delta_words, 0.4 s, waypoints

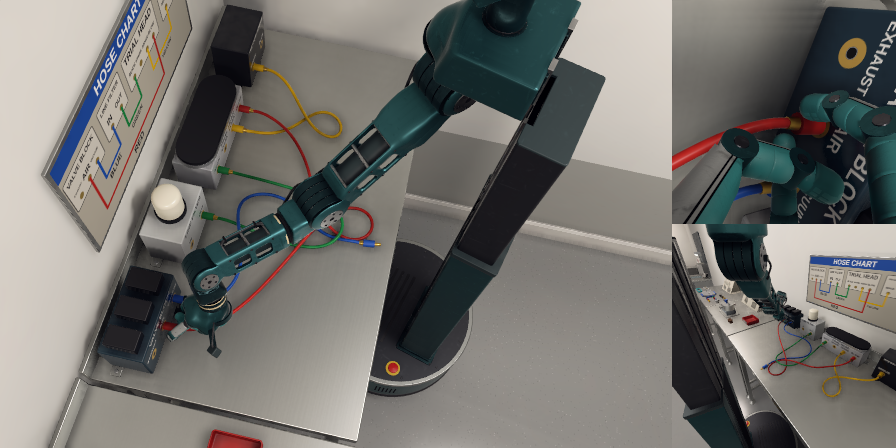R -259 1384 395, -54 83 -12, -82 -48 33, 32, tips 0 29 106, 19 11 152, -19 11 153. Base. Camera 1440, 5 90 43, 100 -5 0

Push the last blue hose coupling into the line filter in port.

R up 31 tipaway 0 close 1t500500500i501500499m500500500 B500500500
